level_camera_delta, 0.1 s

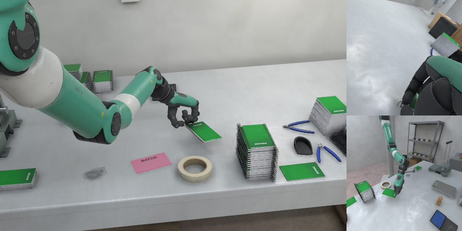R 15 801 1255, 4 100 2, 93 -4 37, 0, tips 23 45 132, 27 68 135, 9 56 79. Camera 857, -2 52 86, 100 4 0

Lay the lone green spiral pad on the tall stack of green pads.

R505479496500500500501t502508497i501491495m500500500
